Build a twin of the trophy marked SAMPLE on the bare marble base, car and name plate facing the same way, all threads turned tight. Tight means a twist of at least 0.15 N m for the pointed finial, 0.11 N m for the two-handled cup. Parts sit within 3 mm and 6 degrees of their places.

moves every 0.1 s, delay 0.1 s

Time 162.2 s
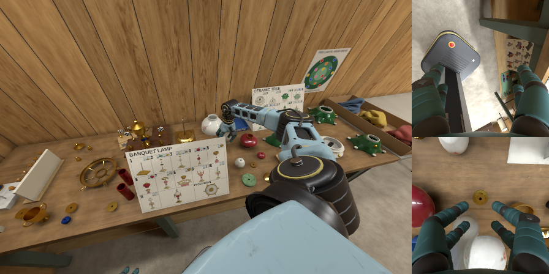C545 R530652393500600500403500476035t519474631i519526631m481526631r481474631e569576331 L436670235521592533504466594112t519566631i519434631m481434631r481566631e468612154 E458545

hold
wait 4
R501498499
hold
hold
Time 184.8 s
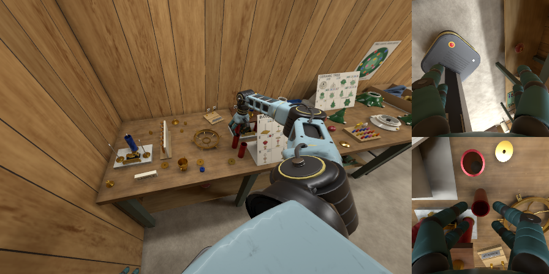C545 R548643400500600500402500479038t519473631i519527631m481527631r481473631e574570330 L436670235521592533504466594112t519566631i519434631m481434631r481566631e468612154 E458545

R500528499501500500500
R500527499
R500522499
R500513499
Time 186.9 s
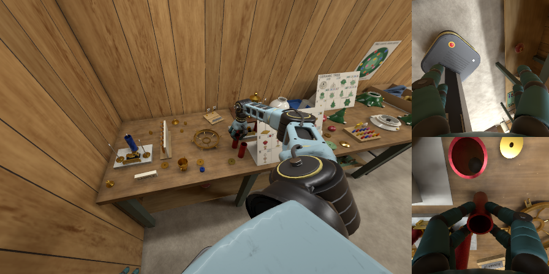C545 R548654400500600500402500479013t519485629i519514630m481515630r481484630e570575331 L436670235521592533504466594112t519566631i519434631m481434631r481566631e468612154 E458545

R486456498500497500500
R474447498500494500500
R464443498500492500500
R458442498500491500500
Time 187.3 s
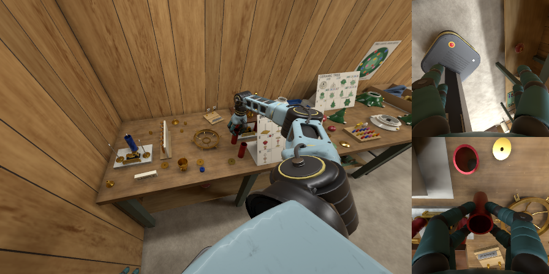C545 R544642400500600501403500476013t519485629i519514630m481515630r481484630e572571330 L436670235521592533504466594112t519566631i519434631m481434631r481566631e468612154 E458545

R455442498499490500500
R455442498499490500500
R455443498500490500500
R457445497500491500500
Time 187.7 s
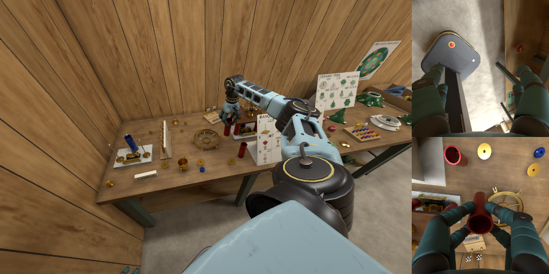C545 R530623400500600500406500466013t519485629i519514630m481515630r481484630e568568333 L436670235520592533504466594112t519566631i519434631m481434631r481566631e468612154 E458545

R460450497500491500500
R468460497500493500500
R478472498500495500500
R488484498
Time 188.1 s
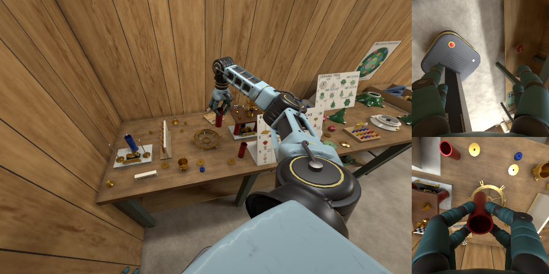C545 R516606400500600501410500456013t519485629i519514630m481515630r481484630e559565337 L436670235520592533504466594112t519566631i519434631m481434631r481566631e468612154 E458545

R495492499
hold
hold
hold
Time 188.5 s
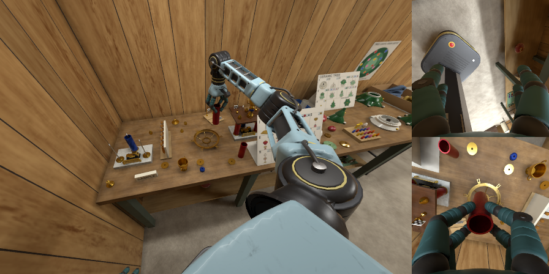C545 R513602400500600500411500455013t519485629i519514630m481515630r481484630e556564338 L436670235520592533504466594112t519566631i519434631m481434631r481566631e468612154 E458545

hold
B501499506
B503498516
B506497528
B508496539
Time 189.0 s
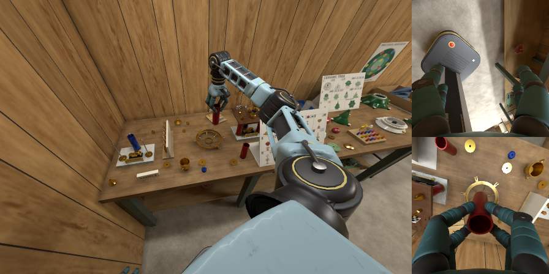C545 R513602400500600500411500455013t519485629i519514630m481515630r481484630e556564338 L436670235520592533504466594112t519566631i519434631m481434631r481566631e467612155 E458545

B510495550
B512494560
B514493568
B515493574
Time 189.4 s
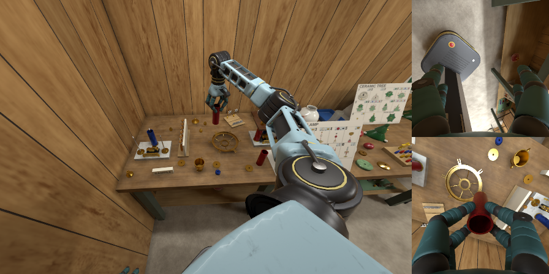C545 R513602400500600500411500455013t519485629i519514630m481515630r481484630e558564336 L436670235520592533504466594112t519566631i519434631m481434631r481566631e467612154 E458545

B515493578
B516492581
B516492582
B516492581
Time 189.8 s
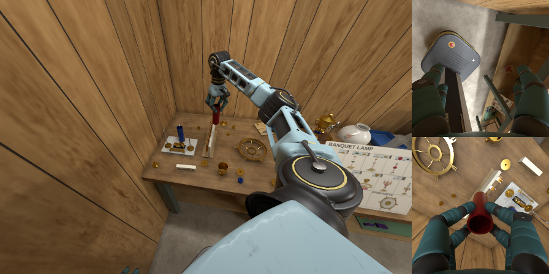C545 R513602400500600500411500455013t519485629i519514630m481515630r481484630e559564336 L436670235521592533504466594112t519566631i519434631m481434631r481566631e467612154 E458545

B516493578
B515493574
B514493568
B512494560
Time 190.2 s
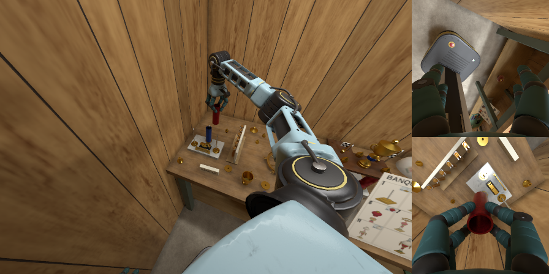C545 R513602400500600500411500455013t519485629i519514630m481515630r481484630e559564336 L436670235521592533504466594112t519566631i519434631m481434631r481566631e467612154 E458545

B510495551
B508496540
B506497529
Rt499508497m501484493r501517492 B503498517
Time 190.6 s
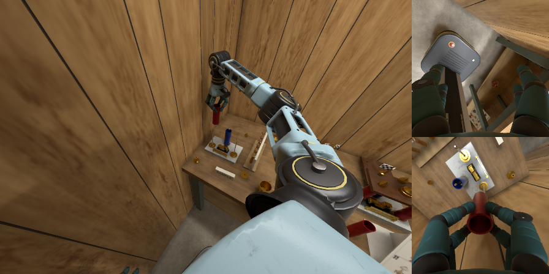C545 R514602400500600500411500455013t519485629i519514630m481515630r481484630e557564337 L436670235521592533504466594112t519566631i519434631m481434631r481566631e468612154 E458545

hold
hold
hold
Ri501485494m501484493r501516493
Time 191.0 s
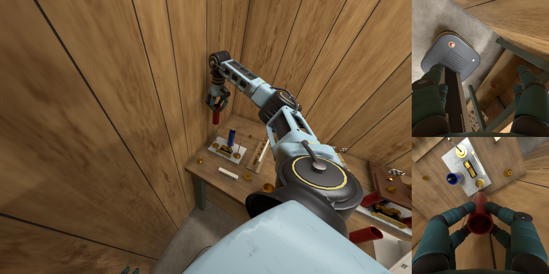C545 R514602400500600500411500455013t519485629i519514630m481515630r481485630e556564338 L436670235520592533504466594112t519566631i519434631m481434631r481566631e468612154 E458545

hold
hold
hold
hold
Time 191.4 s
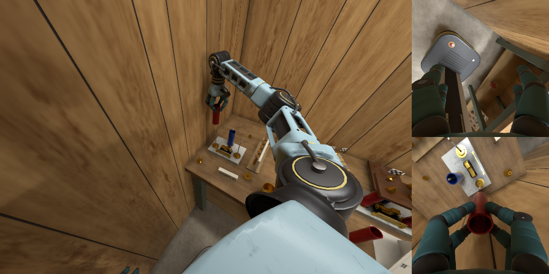C545 R513602400500600500411500455013t519485629i519515630m481515630r481485630e556564338 L436670235521592533504466594112t519566631i519434631m481434631r481566631e468612154 E458545

R503504497
R505510496
R504515498
R500516501
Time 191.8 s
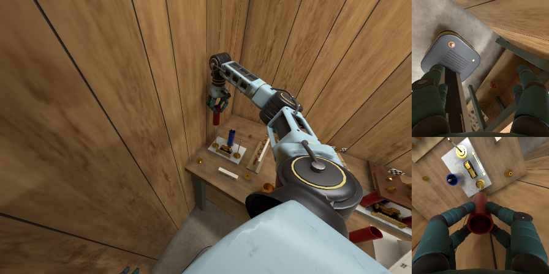C545 R514604399500600500411500455013t519485629i519515630m481515630r481485630e557564338 L436670235521592533504466594112t519566631i519434631m481434631r481566631e468612154 E458545

R498511502
hold
hold
hold
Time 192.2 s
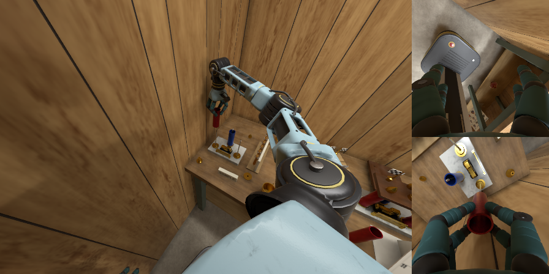C545 R514608400500600500411500455013t519485629i519515630m481515630r481485630e557566337 L436670235521592533504466594112t519566631i519434631m481434631r481566631e468612154 E458545

hold
R501503495
R503511491
R504526489
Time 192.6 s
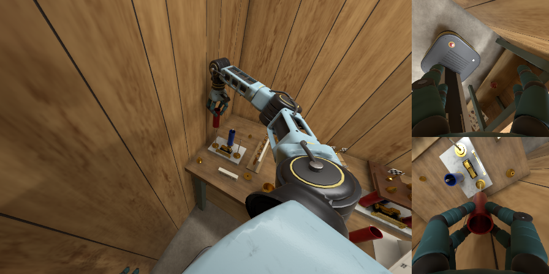C545 R514609400500600500411500455013t519485629i519515630m481515630r481485630e557566337 L436670235521592533504466594112t519566631i519434631m481434631r481566631e468612154 E458545

R504540490
R502553493
R501561496
R500562498
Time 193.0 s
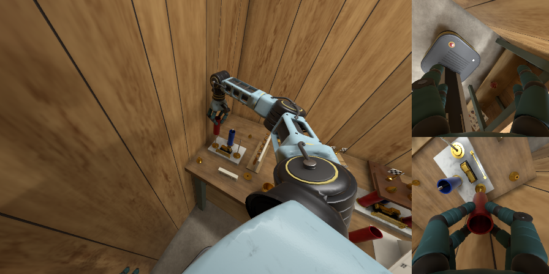C545 R515623397500600500411500455013t519485629i519515630m481515630r481485630e561570336 L436670235520592533504466594112t519566631i519434631m481434631r481566631e468612154 E458545

R500558498
R500545498
R500531498
R500516499
